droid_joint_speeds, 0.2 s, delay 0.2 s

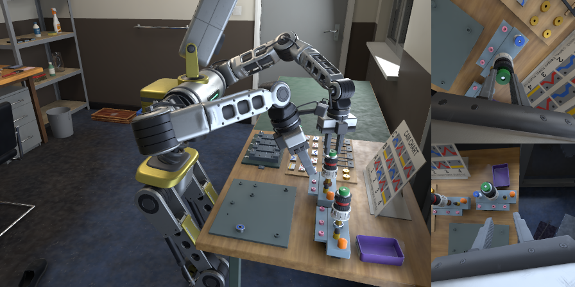R joints 130 67 -113 120 -87 72 38, 448 -252 279, 45 12 -88, 26 -97 0, 38. L joints 119 6 -130 73 -49 70 164, 509 42 188, 0 0 -100, 90 43 0, 27. Torso joints 358. Base. Camera 472 -1044 703, -29 86 -43, 95 32 -2

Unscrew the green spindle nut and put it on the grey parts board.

[0.00, 0.00, 0.00, 0.00, 0.00, 0.00, 0.00, 0.65, -0.18, 0.12, 0.33, 0.00, -0.34, 0.18, -2.04, 0.62, 0.000, 0.000, 0.000, 0.00]
